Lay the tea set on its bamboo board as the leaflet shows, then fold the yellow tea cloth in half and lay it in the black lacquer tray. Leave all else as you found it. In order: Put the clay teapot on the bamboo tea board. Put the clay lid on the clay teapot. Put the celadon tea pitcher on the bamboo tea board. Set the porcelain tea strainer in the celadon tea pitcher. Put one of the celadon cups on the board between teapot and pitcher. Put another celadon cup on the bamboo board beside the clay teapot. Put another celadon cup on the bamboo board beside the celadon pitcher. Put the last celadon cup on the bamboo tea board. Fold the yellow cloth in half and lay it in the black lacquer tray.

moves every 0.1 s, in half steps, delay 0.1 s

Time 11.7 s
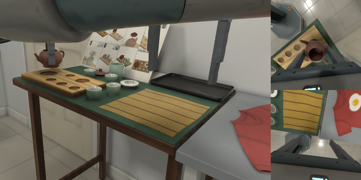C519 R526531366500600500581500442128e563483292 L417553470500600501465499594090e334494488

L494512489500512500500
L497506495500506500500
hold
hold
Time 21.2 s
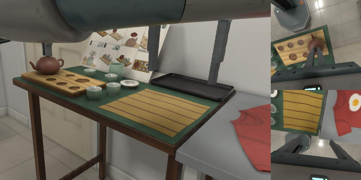C519 R526531366500600500581500442128e563483292 L416545468500600500428500570013e334490488

hold
hold
L503488500
L510468501
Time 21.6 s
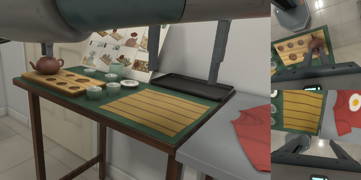C519 R526531366500600500581500442128e563483292 L416545468500600500428500570031e334490488

L540452506501500499540
L580450512500500500540
L620464519500500500530e623474518
L644486522e642480515
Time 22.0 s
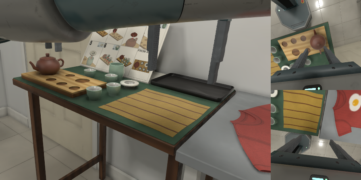C519 R526531366500600500581500442128e563483292 L424538470500600500428500570071e341487489

L653504524
L656516524
L657520525
L657524525
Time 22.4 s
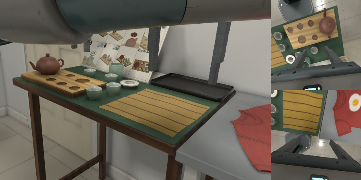C519 R527531366500600500581500442128e563483292 L451539474499600499428500570081e366485491

L649526526
L636528522
L607528518
L573524511
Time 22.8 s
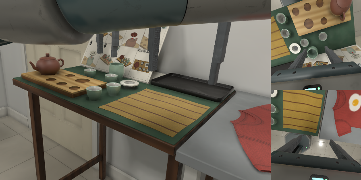C519 R527531366500600500581500442128e563483292 L476543478499600499428500570081e390487487

L540520509
L517512505
hold
hold
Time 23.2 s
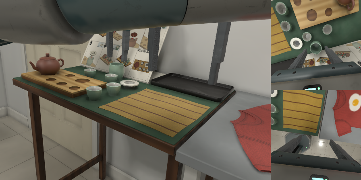C519 R527531366500600500581500442128e563483292 L483547479500600500428500570081e399489484

hold
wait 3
L496498502
hold
hold
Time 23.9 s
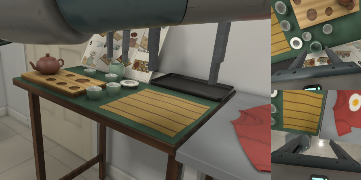C519 R527531366500600500581500442128e563483292 L483547479500600500428500570081e399489484

hold
L497516497e500504500
L497538497
L496560499
L497570500
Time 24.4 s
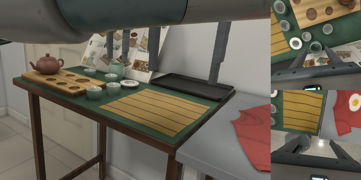C519 R527531366500600500581500442128e563483292 L483551479500600500428500570081e398491485

L497564500
L497548500
L499528499
L497514500501500499476
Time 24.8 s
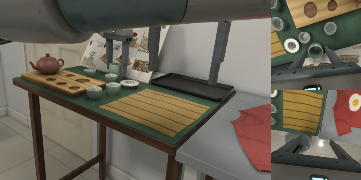C519 R527531366500600500581500442128e563483292 L483560479500600500428500570081e398496485

hold
hold
hold
L497496500
L497478500
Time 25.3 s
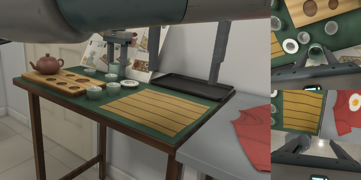C519 R527531366500600500581500442128e563483292 L483562479500600500428500570065e398497485

L499452499500500500490
L497410497
L496382496500494500500e504432496
L487392488500468500500
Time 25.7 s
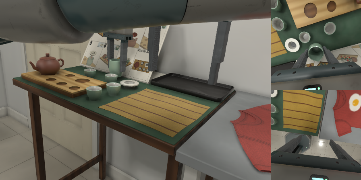C519 R527531366500600500581500442128e563483292 L483556479500600500428500570065e398494485

L478424480500438500500
L469466472499416501500
L467492471500408500500
L467504468499404499500e478498507
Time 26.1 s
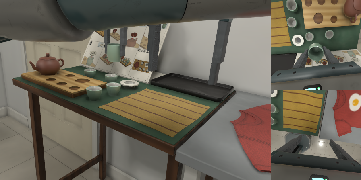C519 R527531366500600500581500442128e563483292 L480541476500600500408500540065e395485485

L467508468499404499500e478500507
L467508468499404499500e475498507
L466510469499404501500e482500505
L466510469499402501500e482500505
